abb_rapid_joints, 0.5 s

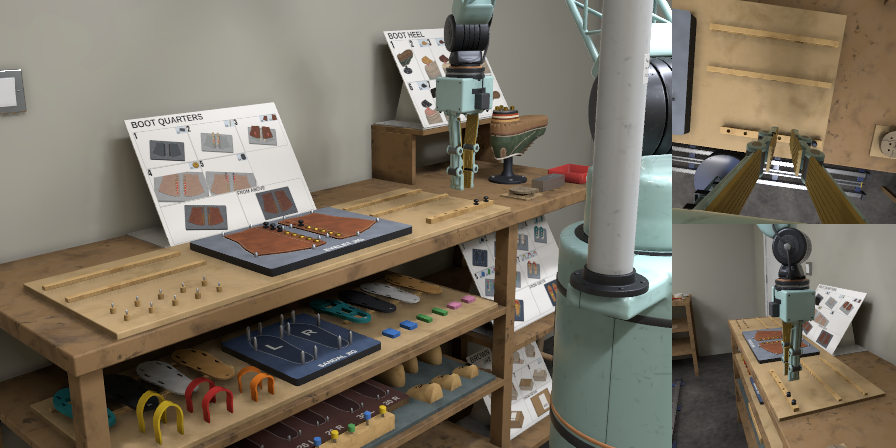R joints 34 43 102 1 35 -35, 675 -434 89, 0 2 -100, 0 -100 -2, 25. Torso joints 161. Camera -433 1061 477, 69 -67 -26, -70 -71 -2
MoveAbsJ [34.3,42.6,102.4,1.4,35.4,-35.1], vmax, fine, tool0;
g_MoveTo 25.0;
Set_torso [161.2];

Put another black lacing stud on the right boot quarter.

MoveAbsJ [36.2,45.6,101.9,-0.1,32.4,-35.8], vmax, fine, tool0;
g_MoveTo 25.6;
